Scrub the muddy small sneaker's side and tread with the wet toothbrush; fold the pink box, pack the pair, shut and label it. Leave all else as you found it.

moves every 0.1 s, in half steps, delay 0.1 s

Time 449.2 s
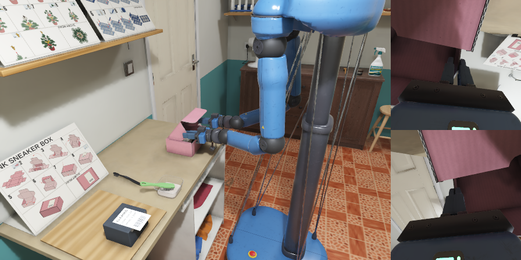C527 R498670612412513546453496412002e624634595 L478670569409512540460503408022e569635481

hold
L505498496
L514496492500502500500
L528496484498504501508
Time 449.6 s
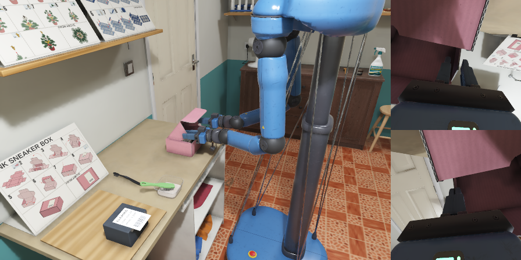C527 R498670612412513546453497412002e624634594 L479670569409513540460503408026e569635481

L546494474496506502500
L537490465497498497517
L504486453500480485500
L476484449504468472509
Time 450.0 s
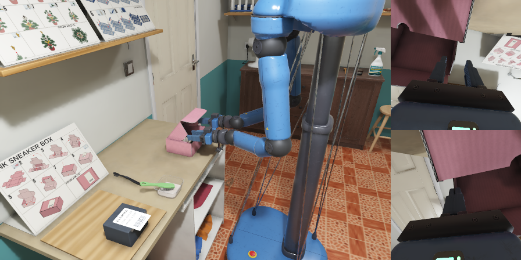C527 R498670612412513546453497412002e624634595 L486668562409516539461502408043e573633473

L471486451507464465500
L471488458507468460507
L470490469508472458500
L468492481511478454507
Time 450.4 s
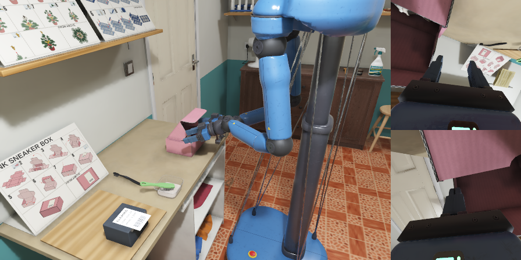C527 R498670612412513546453497412002e624634595 L480665552410540517487514402059e574632473

L467492494513486453500
L466490506515494453505
L464488517516502454500
L463490526517512458505
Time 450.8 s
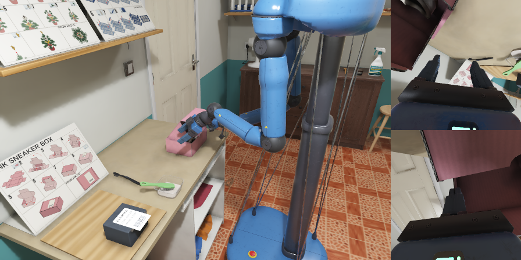C527 R498670612412513546453497412002e624634595 L472663551428568516503526403071e571635484

L466492534520524459500
L471492538522532460503
L475492543523540462500
L481496547527548465500
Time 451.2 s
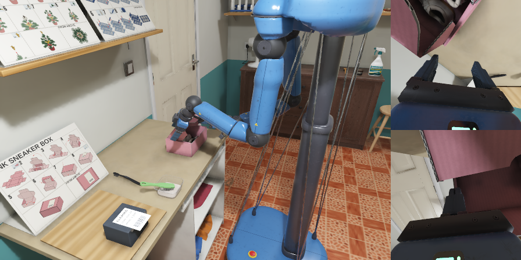C527 R498670612412513546453497412002e624634595 L465662559457582539494540409079e558636496

L489498550528554464500
L496500552530554463500
L500502552534552462500
L503500544534546462500
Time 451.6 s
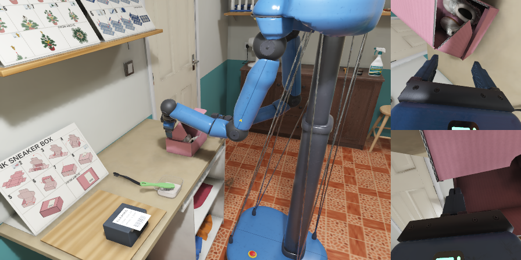C527 R498670612412513546453497412002e624634595 L462662570501576565475563427079e538632504

L504498535531536465500
L508508529523524473500
L516532528
L518546523
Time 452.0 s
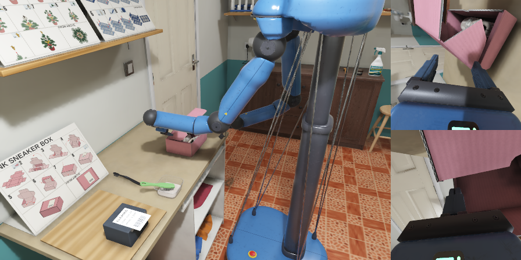C527 R498670612412513546453497412002e624634595 L463663578534557575476582448079e520624508

L511542511
L503528501
R499498498 L500516500
L500512500
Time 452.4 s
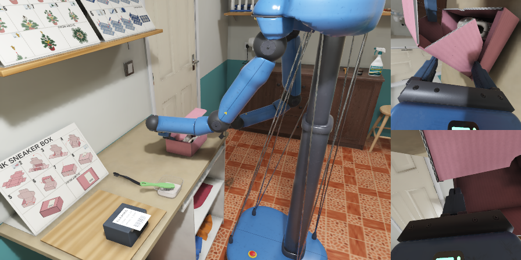C527 R498670612412513546453497412002e624634595 L465670580534557575476582448080e519624509

L502512499
hold
hold
R499500498500500500524
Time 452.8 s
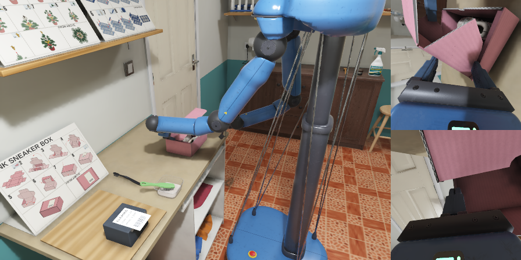C527 R498670612412512546453497412002e624634595 L465670580534557575477582448079e519624509

hold
hold
hold
R498498501
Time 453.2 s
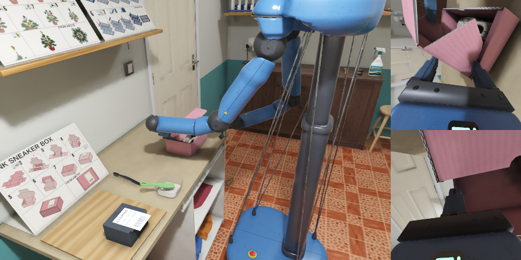C527 R498670612412512547453497412006e624634595 L465670580534557575476582448079e519624509

R498500501
hold
hold
R506500498
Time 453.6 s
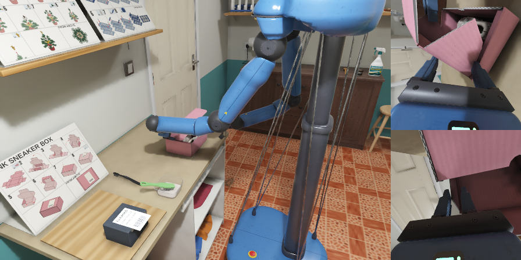C527 R498670611412512546453497412026e624634595 L465670580534557575476582448079e519624509

R518498492502498499500
R537494484504496498500
R556492479504494498500
R565488473499494492497
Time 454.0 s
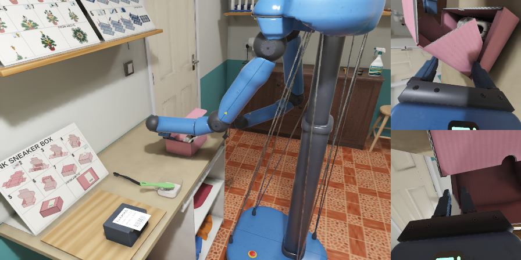C527 R505669609411512545455499411026e628633596 L465670580534557575476582448078e519624509

R558484467491496478497
R550480464486496467497
R535468459484496463497 L501512502496500500500
R513450453481498460500 L502514504489500505500
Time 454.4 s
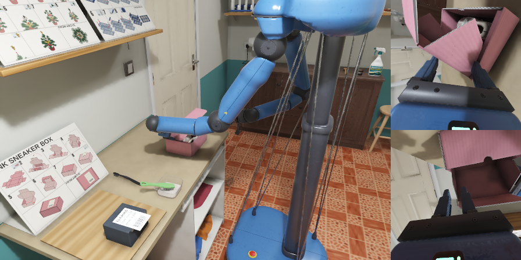C527 R518665601414531540458500409023e640629604 L465670580534557575476582448078e519624509

R495442446480500457500 L505516507482500508500
R472442438481500460500 L506518508474500511500
R451448436485498465500 L506520510471500512500
R435460443488498472500 L506520508472500512500
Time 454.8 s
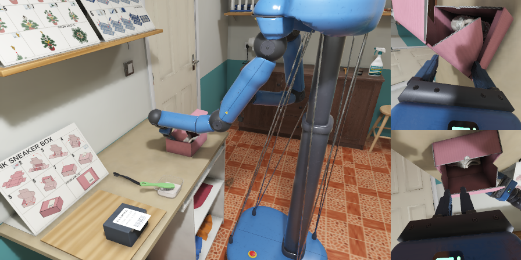C527 R515653589427560533458500409023e632632604 L466672582530570565471572436078e521625511

R431472455491500480500 L505518507478500509500
R456484477495500489500 L504516505487500505500
hold
R498500501 L503510501
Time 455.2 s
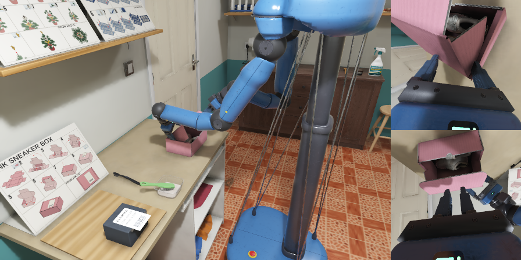C527 R504647581436571529459501409023e610636594 L466673583525579555468561427079e523625514

hold
hold
hold
hold
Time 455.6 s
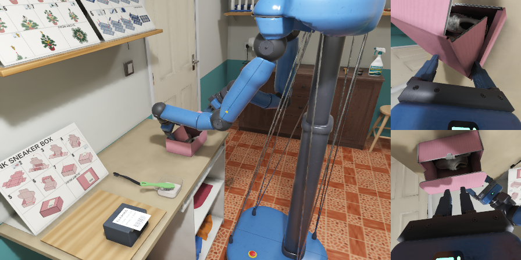C527 R504647581435570529459500409023e610636594 L466673583525580555467561427079e523625514

R496502502
hold
R498500501
hold
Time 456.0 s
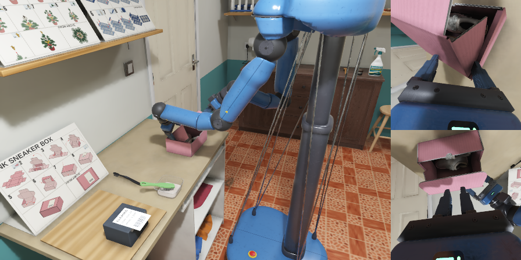C527 R504648581435570529459500409023e610636594 L466673583525580555467561427079e523625514

hold
R489528500500502500500
R483558501502504504500 L503510501498500501500
R489568500502502506500 L503514503493502503500
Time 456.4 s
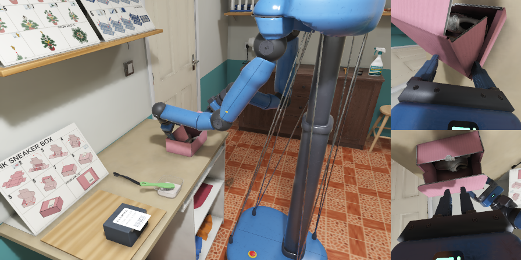C527 R503652581435570530458500409023e610636594 L466673583525580555467560427079e523625514

R496566502503500507500 L504516505487502505500
R492560506504500509500 L504516505485500506500
R482554510505500511500 L504514505489500505500
R477544512505498513500 L503514503491502504500
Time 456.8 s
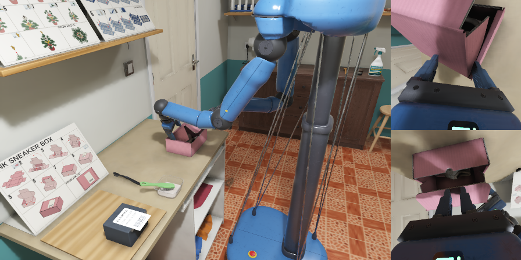C527 R501666582431565533457500410023e613636595 L467674583521585547465552422079e523624516

R475536513505498513500 L503514503493502503500
R477524512505500513500 L503514503494500502500
R480516510506500515500 L503512503494500502500
R485510506504500509500
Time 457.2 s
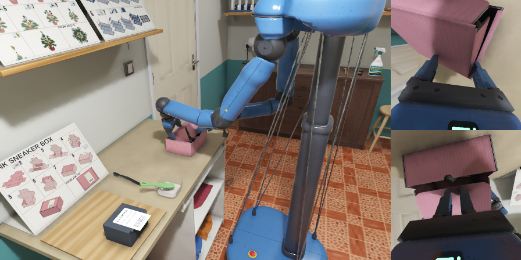C527 R496672584424555535458500409023e613636595 L467675584519589542464546419079e524624517

R491506504 L503512503498502501500
R493504503
hold
hold
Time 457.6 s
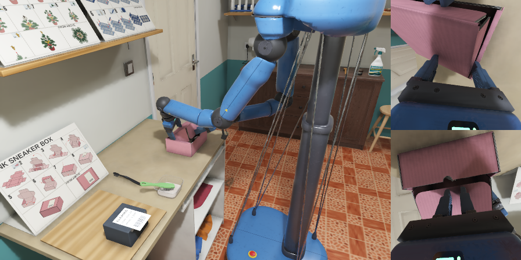C527 R495674584423553536458500409023e613636595 L467675584518589541463545419079e524624518

hold
R494502502 L503512503498500501500
R493504503 L503514503494500502500
R495506504 L503514503491500504500
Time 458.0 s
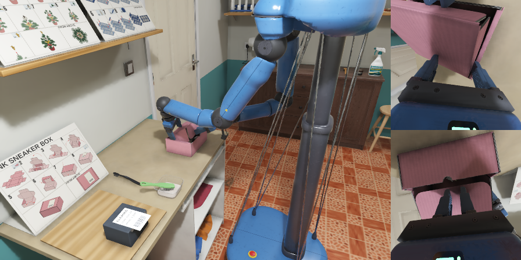C527 R494674584423553536458500409023e613636595 L467675584518590541463544418079e524624518

R499508503 L504516505487500505500
R502506499 L504516505487500505500
R504504498 L504518505487500505500
R504502498 L503518503487500505500
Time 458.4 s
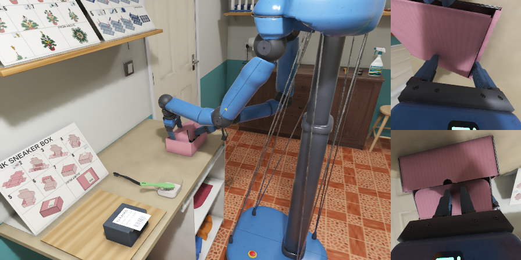C527 R495675584423553536458500409023e613636595 L467676584514593533461536415079e524624520

R504500498 L503516503485500506500
R502502499 L502516504485498506500
R500504500 L502516504488498503500
hold
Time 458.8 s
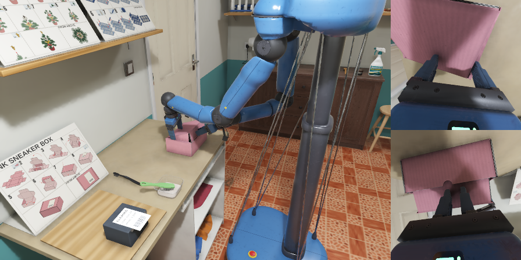C527 R496676584423553536458500409023e614636595 L467677585510597523460526412079e524623522

hold
L503512501
hold
R503500501 L503512501498500501500
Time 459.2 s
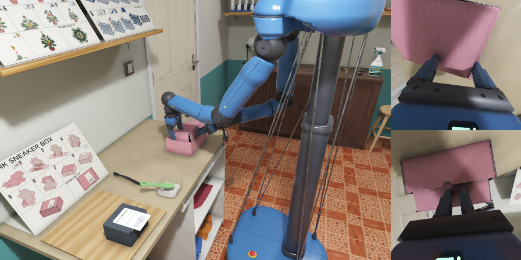C527 R496676584423553536458500409023e614636595 L467678585510597522460524412079e524623523

R516498496 L503516501491500504500
R529492492499500498500 L503518503485498506500
R544472506494502485500 L503520503482498508500
R554450525488502472500 L503520503482500508500
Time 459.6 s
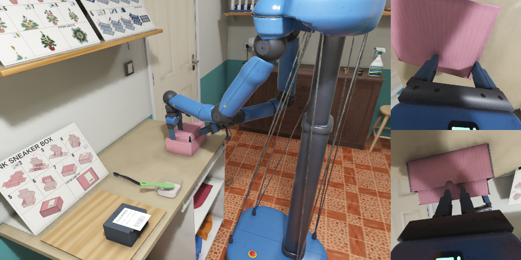C527 R501674583424555535458500409023e616635597 L467678585507599514459516410079e524622525

R555444544484500468500 L503520501483500507500
R546448552485498469500 L503520501485498506500
R525468535491500480500 L503518501487498505500
L503518501493498503500
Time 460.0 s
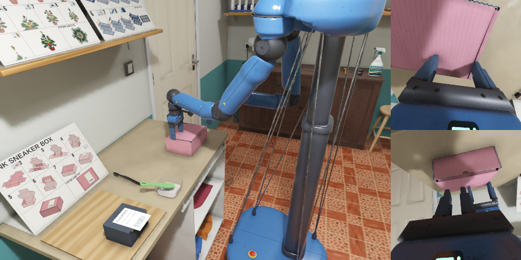C527 R513662591438573528458499409023e624634598 L468680585500600501458501409079e525620529

L503514501498498501500
R498500501500500500500 L502512499
L502502499
L502486499506498498500
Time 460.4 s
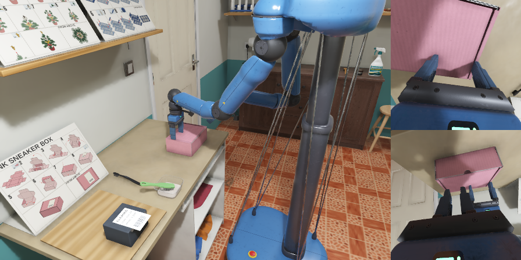C527 R513662592439574528457500409023e624634597 L468680585499600499458499409079e525620530

R498500501 L501456502507498497500
L500434500507500497500
L501454497506500498500
hold
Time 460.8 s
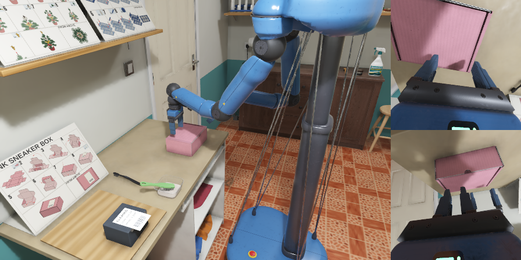C527 R513662592440574528457500410023e623634597 L468671585501600504458504409079e525621529

L500500500
hold
hold
hold
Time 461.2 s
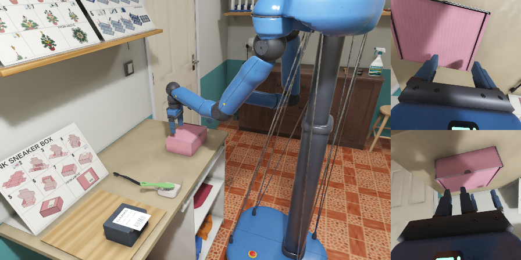C527 R513662592440574528457500410023e623634597 L468670585502600504459504409079e525621529

R502500499
R504500498
hold
hold
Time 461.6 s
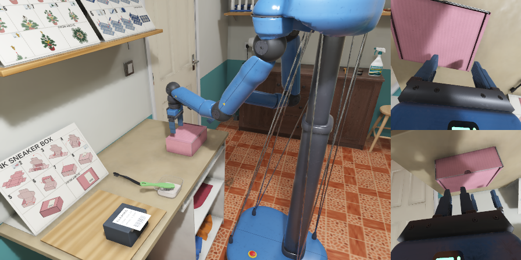C527 R513662592439574528457500410023e624634597 L468670585502600504459504409079e525621529

hold
R492496506503494497500 L498502468510496502497
R480494510507490491500 L498502434521490504493
R473492513509486485500 L499504400528484505500
